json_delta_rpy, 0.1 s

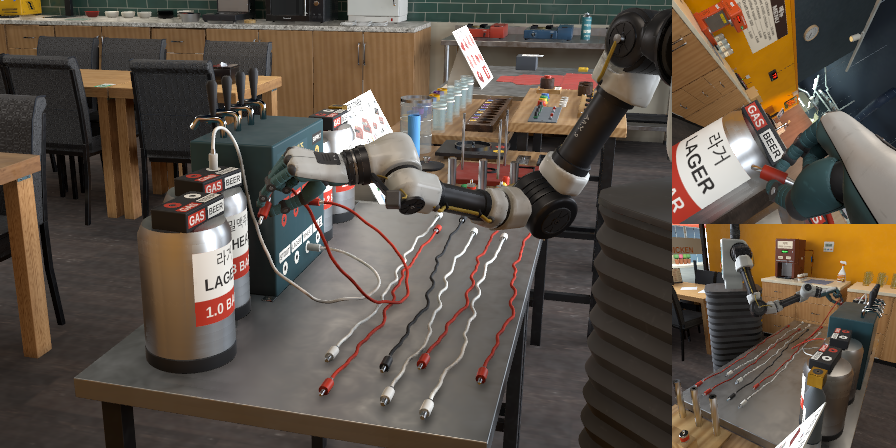R 577 -414 247, 62 -42 -66, 75 10 65, 3, tips 17 35 124, 16 59 125, 7 45 63, -10 43 56, -22 42 51. Base. Camera 1082 824 630, -43 -85 -30, -89 45 0

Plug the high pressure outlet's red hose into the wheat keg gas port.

{"arm": {"position": {"x": 3.2, "y": -18.2, "z": 17.1}, "rotation": {"roll": -4.7, "pitch": 1.9, "yaw": -3.2}, "grip": 0.00, "thumb": {"thumb_x": -0.5, "thumb_y": -2.5, "thumb_z": 1.0}, "index": {"index_x": -0.5, "index_y": 2.5, "index_z": 1.0}}}
